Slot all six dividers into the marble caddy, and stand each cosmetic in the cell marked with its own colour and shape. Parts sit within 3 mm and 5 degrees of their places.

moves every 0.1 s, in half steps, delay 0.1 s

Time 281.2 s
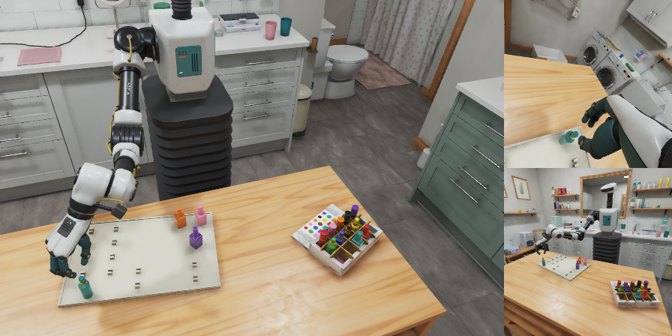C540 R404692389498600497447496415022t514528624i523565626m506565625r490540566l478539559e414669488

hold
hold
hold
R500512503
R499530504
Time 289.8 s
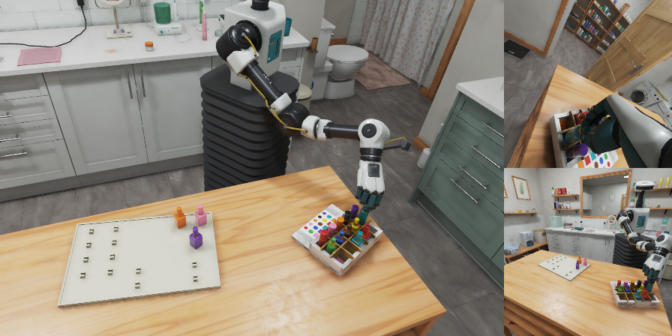C540 R600695452497600495497495400006t514536624i521557625m504558625r490540566l478539559e547672533

R498496503
hold
hold
R499498502
R498502499
R497508500
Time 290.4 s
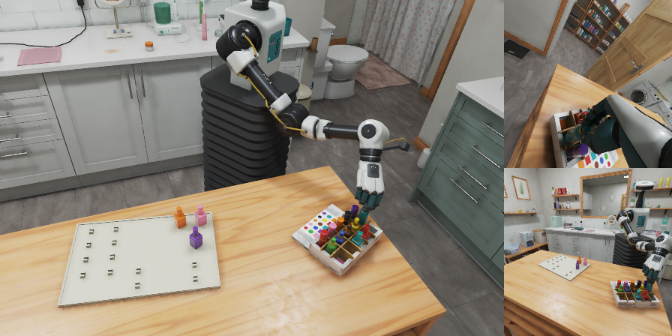C540 R599695452497600495497495400006t514536624i521557625m504558625r490540566l478539559e546672533

R499514502
R500520503
R500522503
R499520504
R499518504
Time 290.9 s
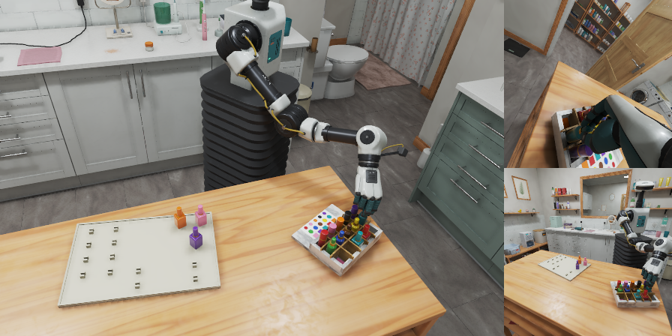C540 R599701452497600495497495400006t514536624i521557625m504558625r490540566l478539559e545673533

R499512504
R500506503
hold
hold
hold
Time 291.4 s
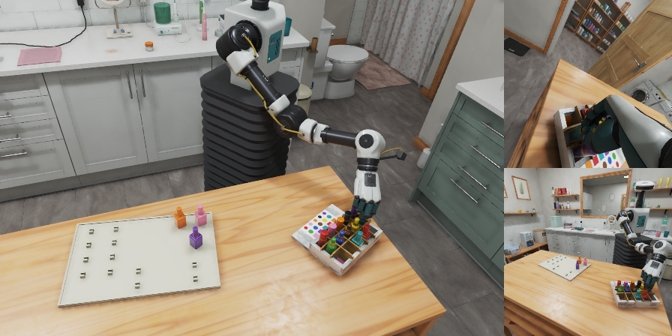C540 R599704452497600495497495400006t514536624i521557625m504558625r490540566l478539559e545674534

R498496503t501500500i500501500
Rt501500500i500500501
Rt500499500i500501500m500501500
Rt500497500i500502500m500504500
Rt500495500i499504499m499506500
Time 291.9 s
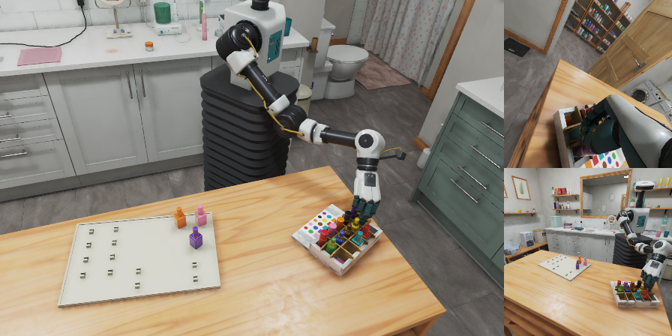C540 R599704452497600495497495400008t514535624i521558626m504558625r490540566l478539559e545674534

Rt500494500i501507500m501506500
R500496503
Rt501498500i502503500m502502500
Rt501499500
Ri501500500
R500494503
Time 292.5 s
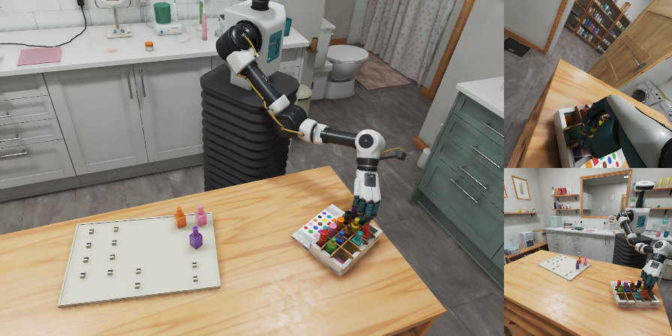C540 R599704452497600495497495400021t515529624i523565625m506565625r490540566l478539559e545674534

R500484503500498500500
R496468502500496500500
R478452499500490500500
R455444494500484500500
R425454487501478498500
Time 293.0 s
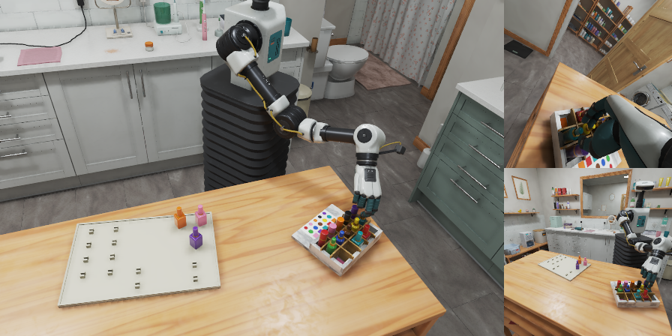C540 R597697451497600495502495400022t515528624i523565625m506565625r490540566l478539559e544674533

R404470481501474498500
R394486478501472498500
R396492479501472498500
R406496482501474498500
R421496486501478498500
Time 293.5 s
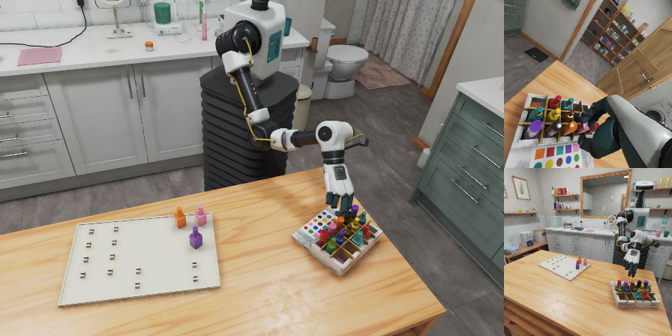C540 R572692446500600495525495403022t515528624i523565625m506565625r490540566l478539559e522684525

R443496493503486500500
R465496496503492500500
R484496501500496500500
R494496501
hold
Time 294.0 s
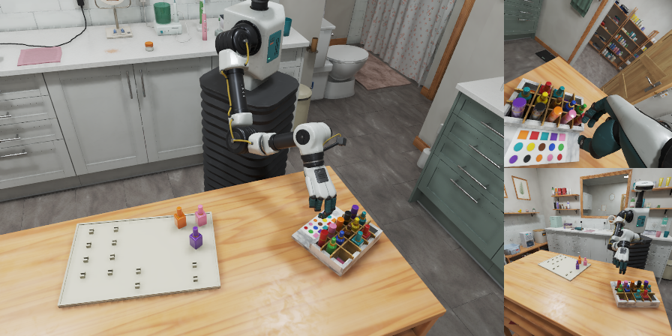C540 R562692444501600496535496406022t515528624i523565625m506565625r490540566l478539559e504685518

hold
hold
B500500499
B498499492
B494497480
B490496465
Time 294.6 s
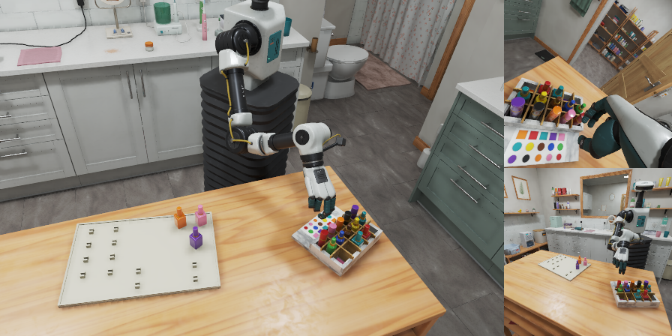C540 R560692443501600496534496406022t515528624i523565625m506565625r490540566l478539559e503685518

B487494451
B483493440
B481492433
B480492428
B480492426
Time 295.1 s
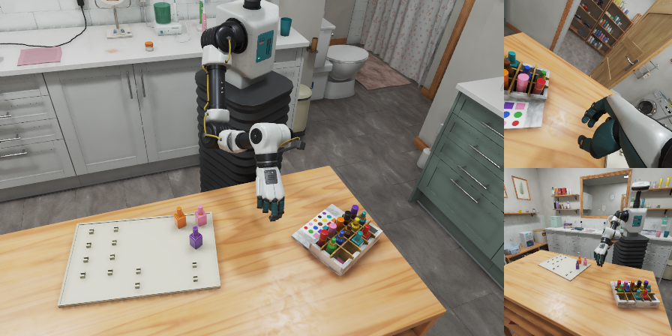C540 R520692440500600496516496401022t515528624i523565625m506565625r490540566l478539559e477685524

B480492429
B482493435
B484494443
B487495455
R504496501500500500500 B491496467
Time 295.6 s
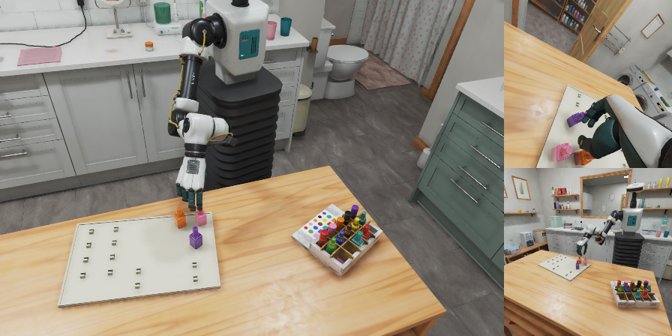C540 R464692448499600496489496401022t515528624i523565625m506565625r490540566l478539559e444685542

B495498482
hold
hold
hold
hold
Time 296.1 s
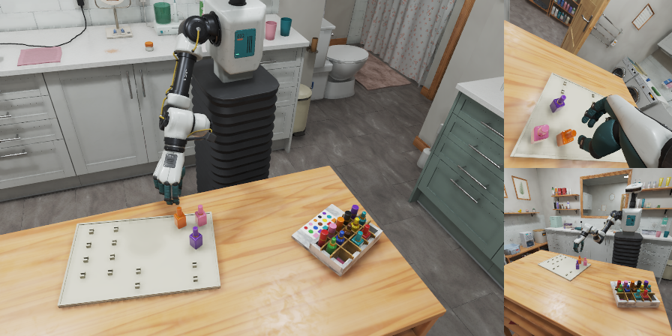C540 R455692451499600496484496401022t515528624i523565625m506565625r490540566l478539559e440685544

hold
hold
hold
hold
hold
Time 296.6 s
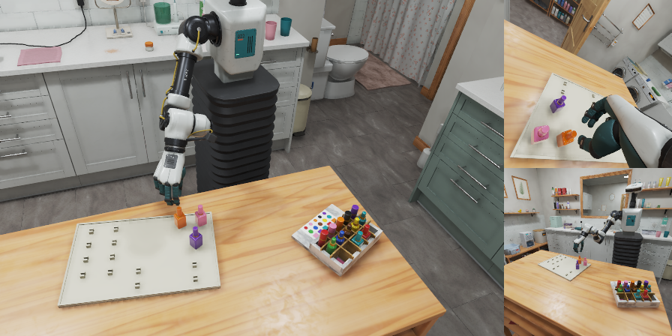C540 R455692451499600496484496401022t515528624i523565625m506565625r490540566l478539559e440685544

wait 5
R505504504i500501500m500501500
R506516505
R508532506
R506544505
R503544502
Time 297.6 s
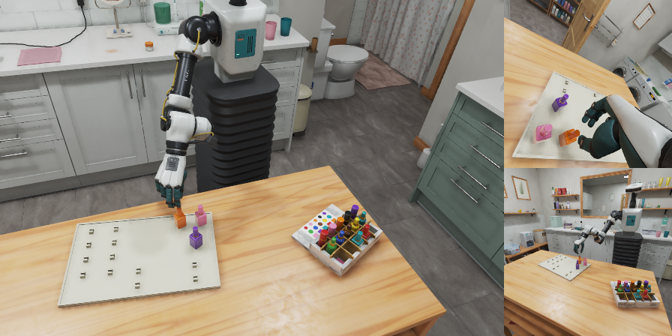C540 R455696451499600496484496401022t515528624i523566625m506566625r490540566l478539559e441686546

R500536503
R500522503
R500512503
R500504503
hold
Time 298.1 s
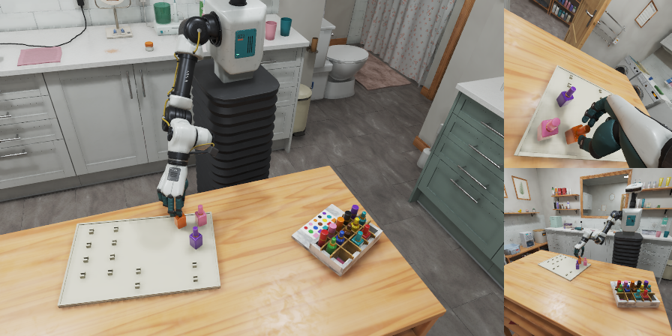C540 R456705452499600496484496401022t515528624i523566625m506566625r490540566l478539559e441689549

hold
hold
Rt501507500i498493500m498492500
hold
Ri498493500
Rt500502500i499497500
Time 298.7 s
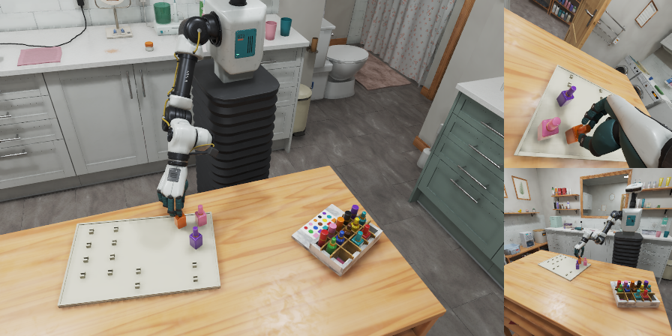C540 R456705452499600496484496401011t516534624i522560626m504559626r490540566l478539559e441689549

Rt500502500i499496499
Rt499504500i499495499
Rt499506499i499494498
Rt500507498
Rt500508497i500494497
Rt501508497i501495498m501500499
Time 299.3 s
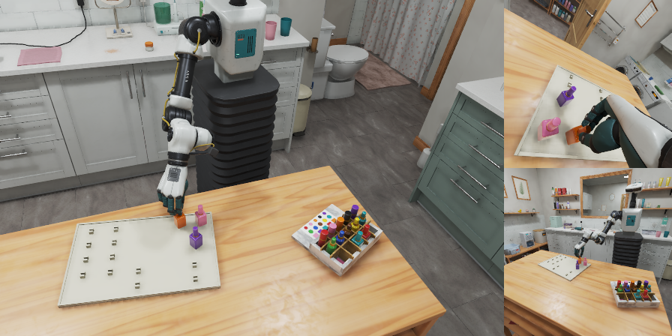C540 R456705452499600496484496401009t515534625i520558626m504558626r490540566l478539559e441689549

hold
hold
hold
R502480504500502500500
R503462502500504500500
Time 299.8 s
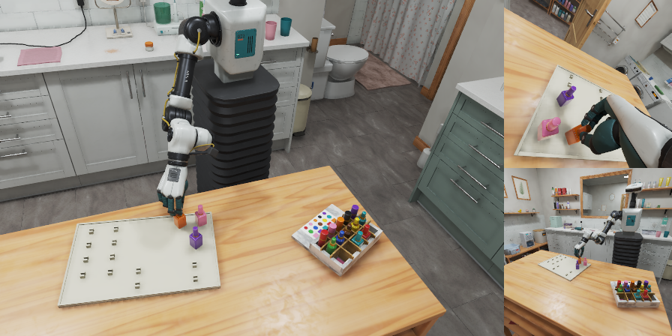C540 R456705452499600496484496401009t515535624i522559625m505560625r490540566l478539559e441689549

R508432499500510500500
R518410493500514500500
R539402482500518500500
R561412468500518500500
R582436457500518500500
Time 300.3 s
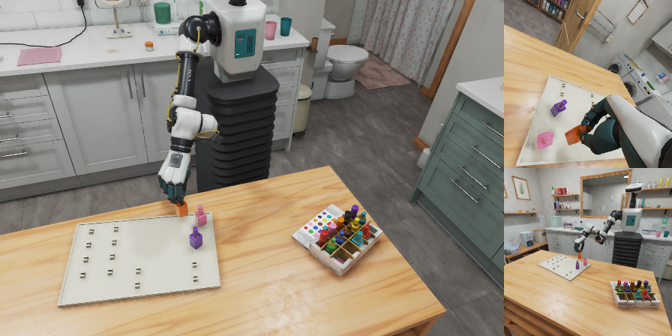C540 R459689449499600496475496403009t515535624i522559625m505560625r490540566l478539559e450684541

R595460449499516502500
R594480451499514502500
R584490458499510502500
R559496471500506500500
R539496482498504499500
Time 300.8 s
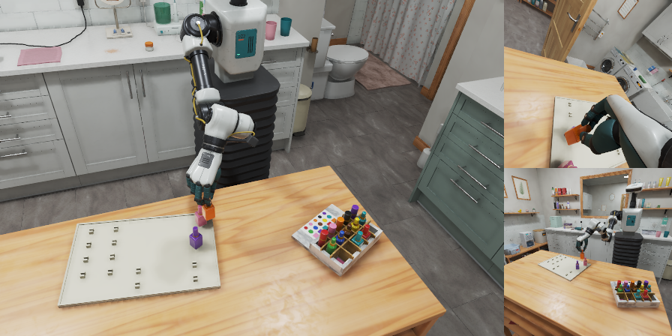C540 R481680437498600497462496408009t515535624i522559625m505560625r490540566l478539559e476669531

R518496493
R506496499
hold
hold
B502503504
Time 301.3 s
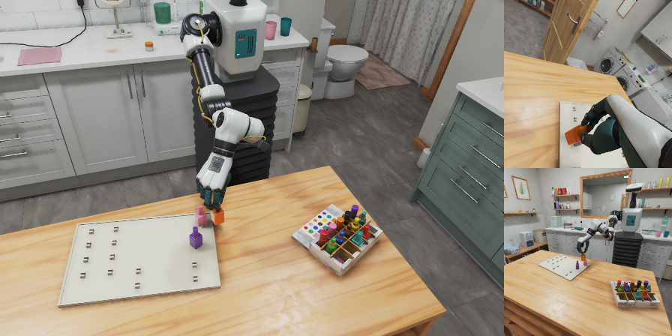C540 R486680434499600496460496408009t515535624i522559625m505560625r490540566l478539559e480666530

B508511514
R505496504 B515523529
B522534544
B528543555
B532549562
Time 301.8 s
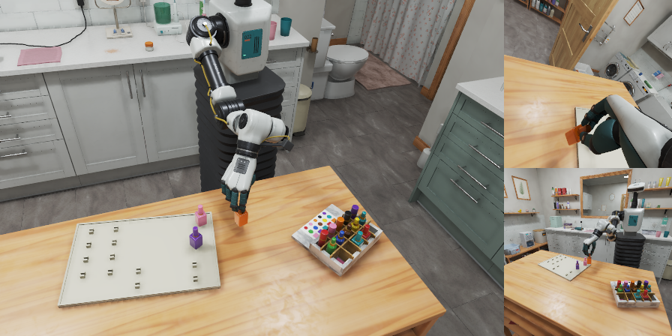C540 R510679433500600496468496405009t514535624i522559625m505560625r490540566l478539559e498666528

B533552565
B531551564
B528545557
B523537548
B517527535
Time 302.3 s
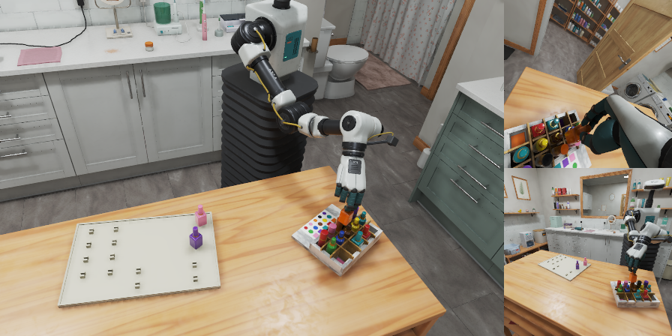C540 R586680440500600496490496401009t514535624i522559625m505560625r490540566l478539559e550666529

B510515520
hold
hold
hold
hold
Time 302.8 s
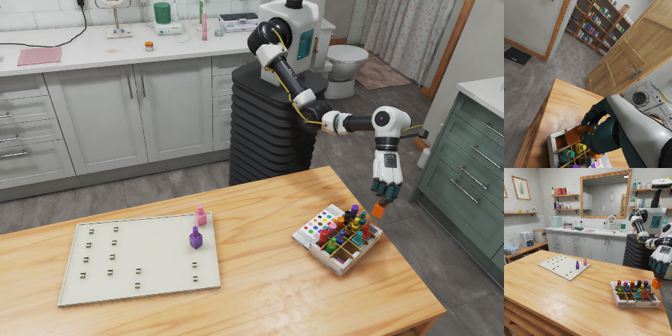C540 R605679445500600496497496400009t514535624i522559625m505560625r490540566l478539559e564666531

hold
hold
hold
hold
hold
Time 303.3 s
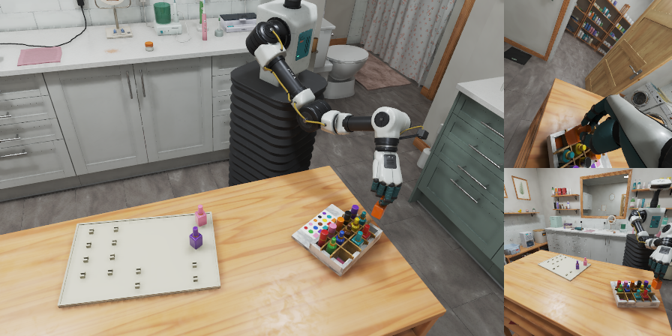C540 R606680445500600496497496400009t514535624i522559625m505560625r490540566l478539559e565666531

hold
R502496504
hold
hold
hold
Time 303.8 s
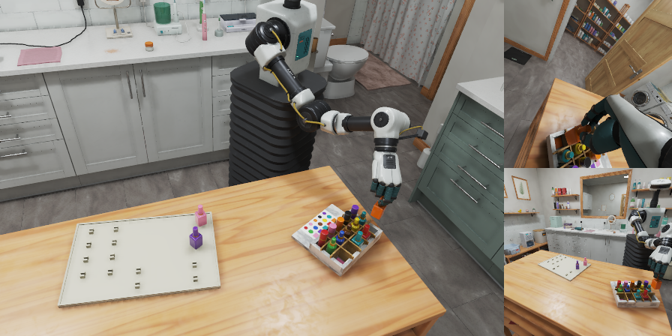C540 R606680445500600496497496400009t514535624i522559625m505560625r490540566l478539559e565666531

hold
R500498503499504502500
R504506505499510502500
R505532506496514502500
R505556506496516502500
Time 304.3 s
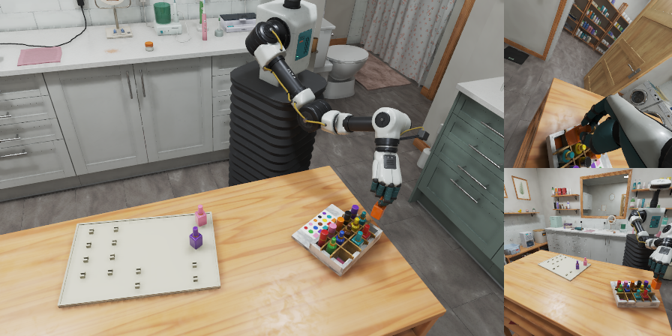C540 R606681445499600496494496400009t514535624i522559625m505560625r490540566l478539559e565666532

R504564505498514503500
R500552503499508502500
R499536504497504500500
R499522504
R499508504500502500500
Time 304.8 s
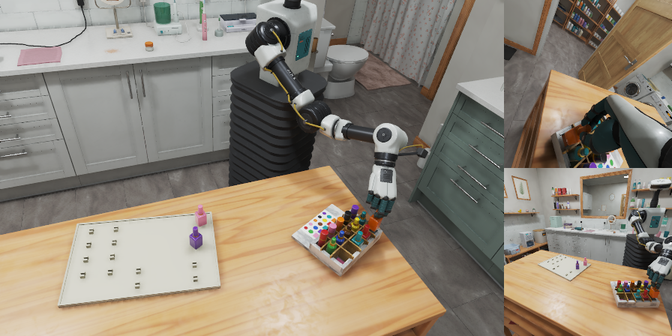C540 R606694445497600494485493401009t514535624i522559625m505560625r490540566l478539559e565669535

hold
hold
hold
R498498503
R496502502
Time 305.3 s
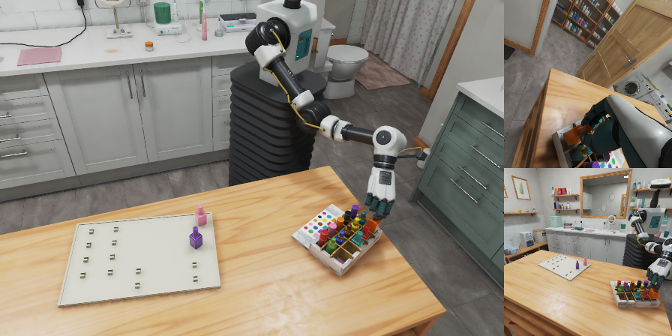C540 R606696445497600494484493402009t514535624i522559625m505560625r490540566l478539559e565670535

R496508502
R498512503
R499518504
R500522503
R500522503
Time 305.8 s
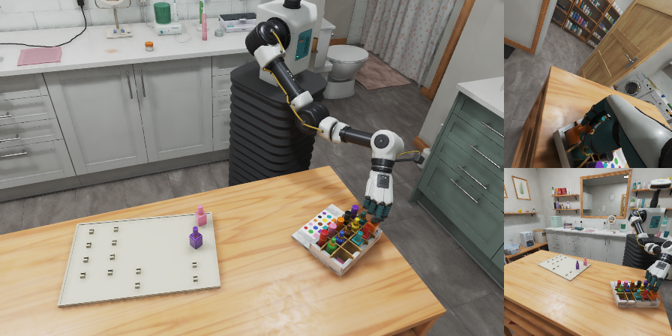C540 R606700445497600494484493402009t514535624i522559625m505560625r490540566l478539559e564671536

R500520503
R500512503
R500506503
hold
hold
Rt500500501i499500500m500499500
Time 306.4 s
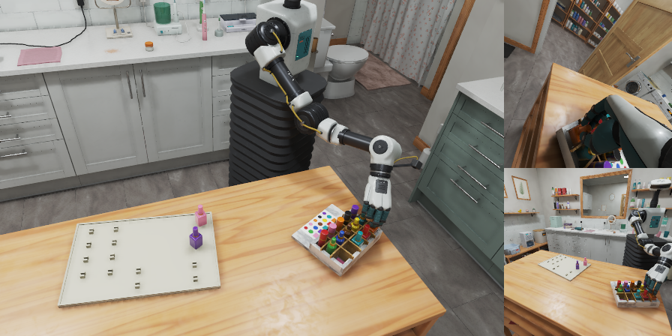C540 R606704445497600494484493402009t514536624i522559625m505560625r490540566l478539559e564672536

Rt500499500i500499500m500499500
Rt500498500i500502500m500502500
Rt500496499i500504500m500505500
R499488504500498500500t500494500i500506500m500507500
R498472503500496500500t501495500i501505500m501504500
R490450500500492500500
R477438498500486500500i502501500m501500500
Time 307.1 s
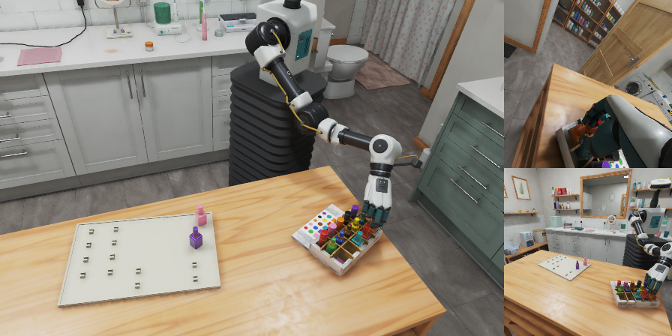C540 R606703445497600494485494401021t514529624i522565626m505566625r490540566l478539559e564672536

R456448492501476498500
R438466489503470500500
R429480485503466500500
R431488486501466498500
R438492489501470498500
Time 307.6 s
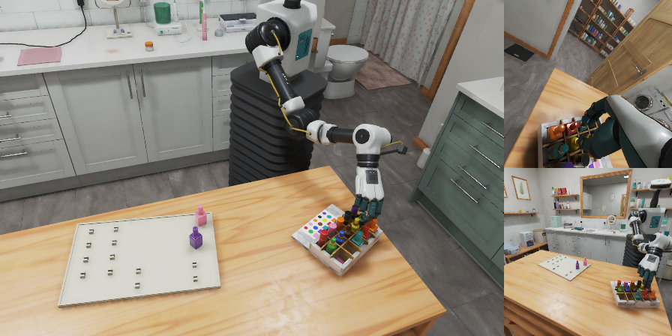C540 R594693442499600495506495400022t515528624i524566626m506566625r490540566l478539559e553676532

R449494492501476498500
R465494496503482500500
R478496499503488500500
R490496500
hold
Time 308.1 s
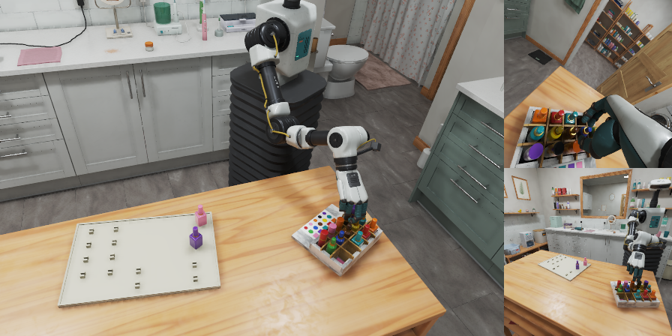C540 R583692440501600497526497404022t515528624i524566626m506566625r490540566l478539559e538679527

hold
hold
B499499497
B496498486
B492495471
B487493457
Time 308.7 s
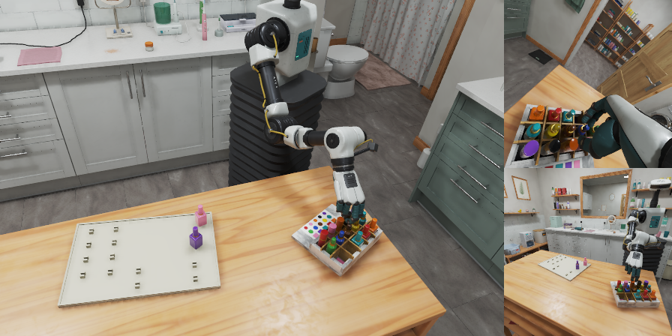C540 R579692439501600497525497403022t515528624i524566626m506566625r490540566l478539559e535679527

R494494505498500499500 B483491445
B481490436
B479489430
B478489427
B479489428
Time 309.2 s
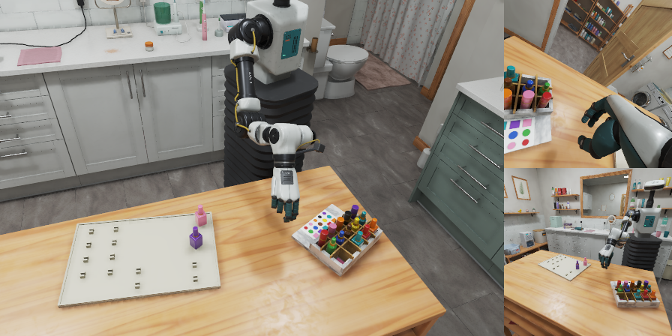C540 R524692440500600496501496400022t515528624i524566626m506566625r490540566l478539559e499679538

B481490434
B482491441
B486492453
B490494466
B494497480
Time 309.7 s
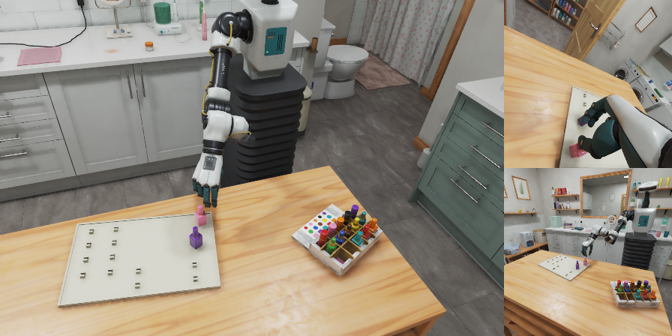C540 R476692453500600496480496402022t515528624i524566626m506566625r490540566l478539559e474679551

hold
hold
hold
hold
hold
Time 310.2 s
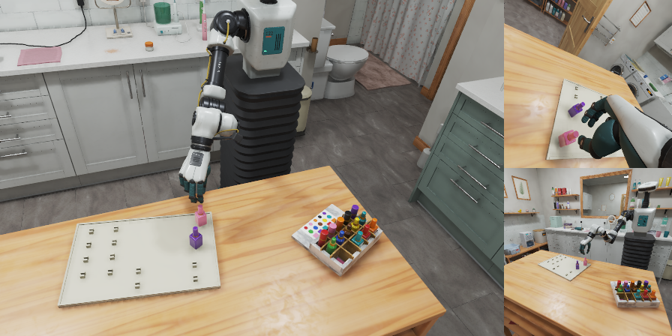C540 R472692454499600496478496403022t515528624i524566626m506566625r490540566l478539559e473679552

hold
R500496503
hold
hold
hold
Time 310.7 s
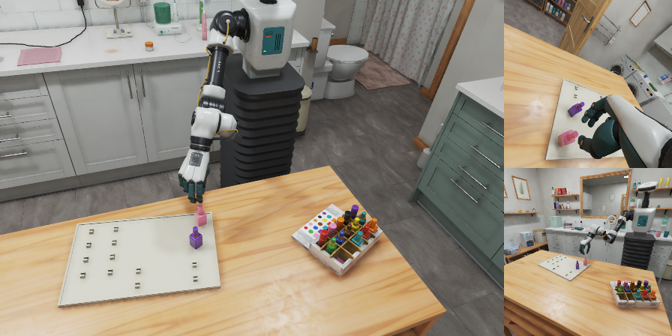C540 R471692454499600496478496403022t515528624i524566626m506566625r490540566l478539559e473679552

hold
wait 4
R502506504
R502518504
R502534504500502500500
R502542501
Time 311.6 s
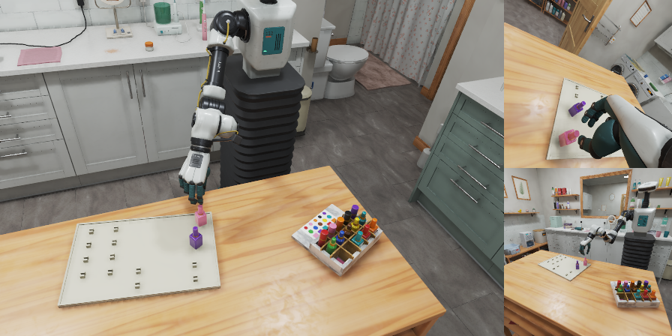C540 R472695454499600496477496403022t515528624i524566626m506566625r490540566l478539559e473680554

R503540502500502500500
R500534503
R500522503499502502500
R500514503
hold
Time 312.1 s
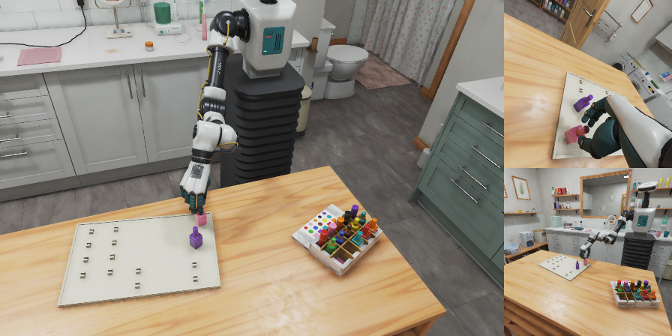C540 R472704454499600497476496403022t515528624i524566626m506566625r490540566l478539559e474682556

hold
hold
Rt501507500i497493500m498492500
hold
hold
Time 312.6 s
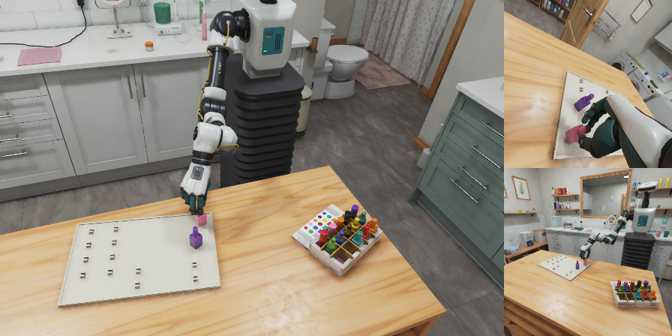C540 R472705454499600496476496403012t516533624i522561626m504560626r490540566l478539559e474683556

hold
Rt500503500i500496499
Rt499504500i500495499
Rt499506499i500494498
Rt499507499i499493498
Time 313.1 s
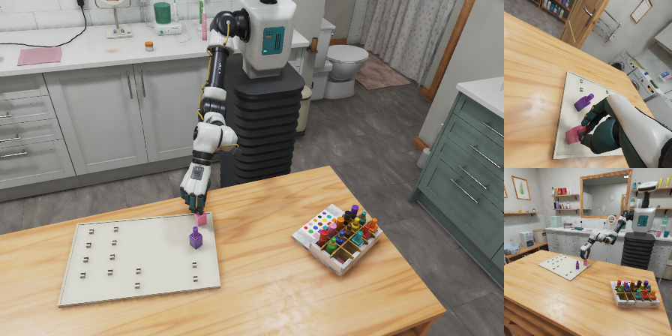C540 R472705454499600496476496403010t515534625i521559626m504559626r490540566l478539559e474683556

Rt500507498
Rt501508497i499494498m500499499
hold
hold
hold
